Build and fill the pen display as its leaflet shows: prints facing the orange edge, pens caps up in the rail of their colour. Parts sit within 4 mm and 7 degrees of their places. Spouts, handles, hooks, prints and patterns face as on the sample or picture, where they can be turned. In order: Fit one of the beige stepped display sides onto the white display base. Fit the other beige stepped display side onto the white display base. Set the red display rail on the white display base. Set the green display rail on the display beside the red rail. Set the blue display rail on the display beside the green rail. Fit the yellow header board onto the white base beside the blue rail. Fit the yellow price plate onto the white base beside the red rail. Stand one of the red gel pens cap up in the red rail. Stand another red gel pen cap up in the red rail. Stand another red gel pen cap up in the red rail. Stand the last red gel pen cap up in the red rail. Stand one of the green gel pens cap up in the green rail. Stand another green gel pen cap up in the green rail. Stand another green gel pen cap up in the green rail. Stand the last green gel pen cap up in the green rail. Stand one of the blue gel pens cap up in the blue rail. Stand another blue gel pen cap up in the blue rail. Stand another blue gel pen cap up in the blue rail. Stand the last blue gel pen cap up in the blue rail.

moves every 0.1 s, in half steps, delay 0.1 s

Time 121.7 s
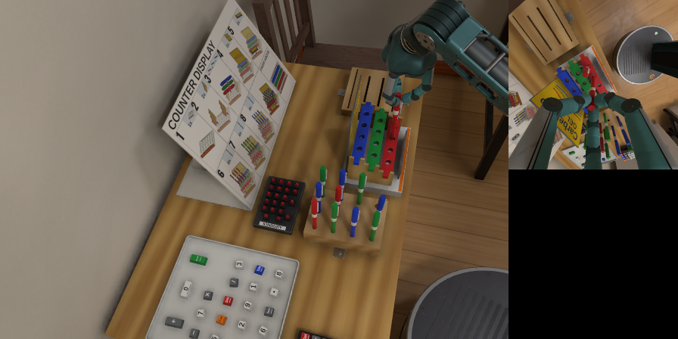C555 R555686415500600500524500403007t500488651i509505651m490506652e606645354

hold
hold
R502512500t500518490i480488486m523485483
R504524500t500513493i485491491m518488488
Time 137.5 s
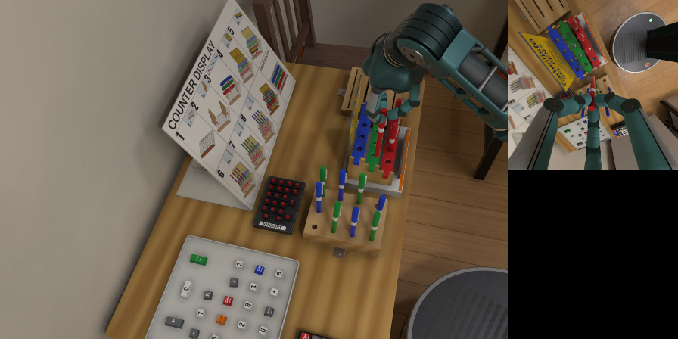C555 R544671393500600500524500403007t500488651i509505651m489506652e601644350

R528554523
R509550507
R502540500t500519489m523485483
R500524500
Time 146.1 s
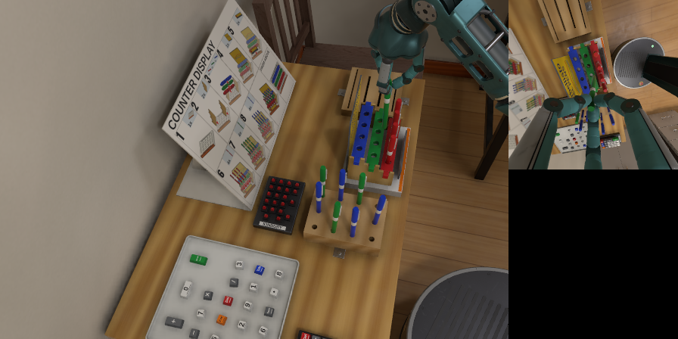C555 R549672416500600499540499408006t500488651i509505650m490506652e599642361

R510528553502526500500m533479469
R503532526502514500500m534479469
R501534508t499523486i476486481m528481477
R500522498t499520488i479488485m525483481
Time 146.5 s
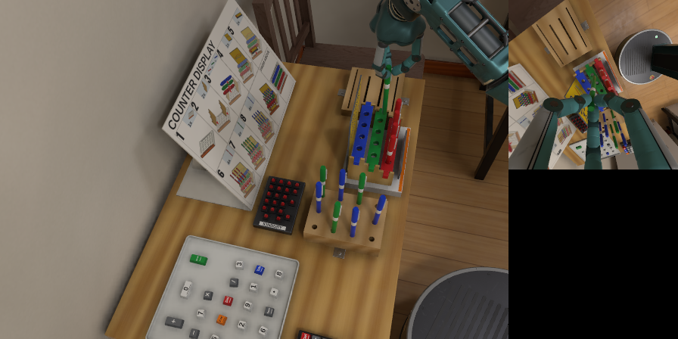C555 R551677426500600499524499403006t500488651i509505650m490506652e598641364

R500510498t499520488m525483480
Rt499520488m525483480
Rt499520488i479488485m525483480
Rt499520488m525483480
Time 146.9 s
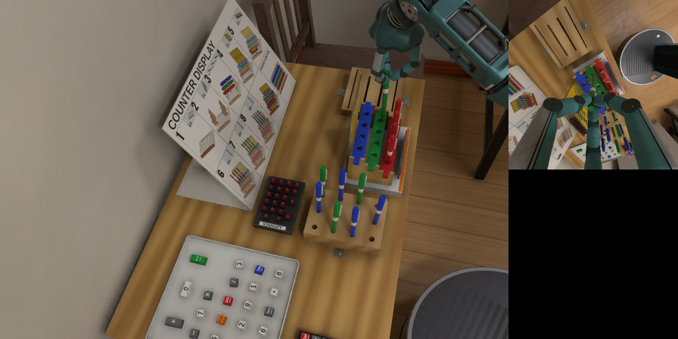C555 R551680426500600500524500403007t500488651i509505650m489506652e599641363

Rt499520488m525483480
Rt499520488m525483480
Rt499520488m525483480
Rt499520488m525482480
Rt499520488m525482480
Rt499520488m525482480
R496500500t499520488m525482480
R492502499t499520488m525482480
R494504499t499520488m525482480
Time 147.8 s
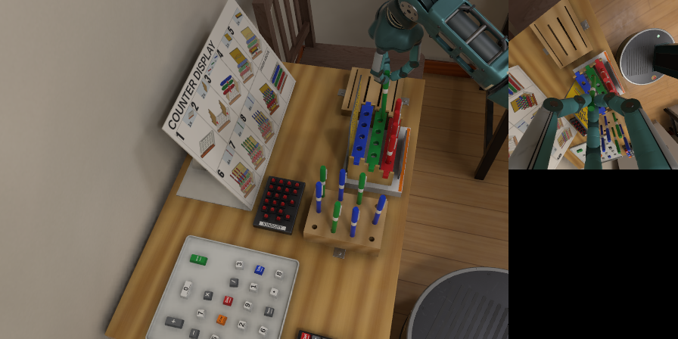C555 R550680426500600500524500403007t500488651i509505650m489506652e598641363

R498506500t499520488m525482480
R500514500t499520488m524482480
R500522500t499520488m524482480
R500516500t499520488m524482480
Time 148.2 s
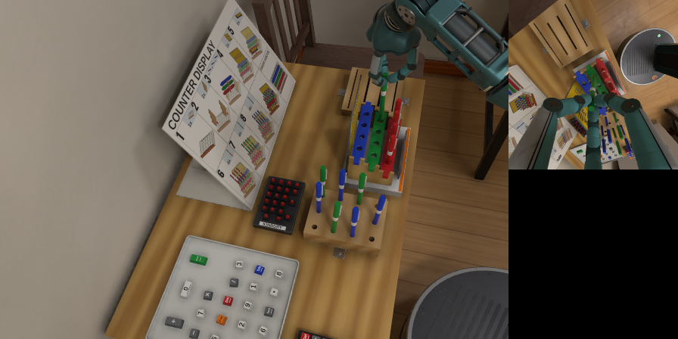C555 R550683426500600500524500403007t500488651i509505650m489506652e599641363

Rt499520488m524482480
R500500500t499520488m525482480
Rt499520488i479489485m525481480
R500502500t499518490i482490488m522483483
R500514500t499514493i487493493m517485488
R502530500t499511494i491496495m513488490
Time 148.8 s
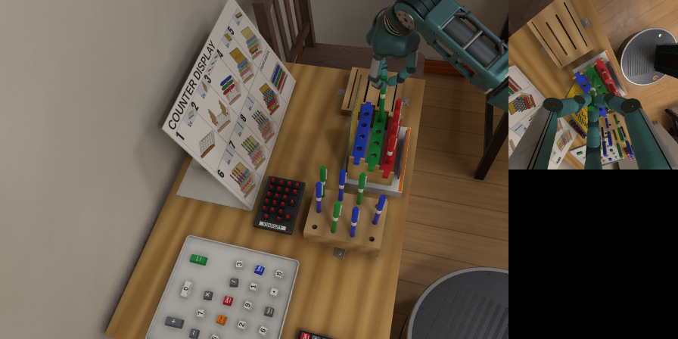C555 R550685426500600500524500403007t500487652i509505651m489506652e599641362

R504550498498500498500t499509495i494497496m511489492
R504560500t499508496i496498498m509490494
R502554500500500498500t499507497i497499499m508491495
R502538500t499506497i498499499m507492495
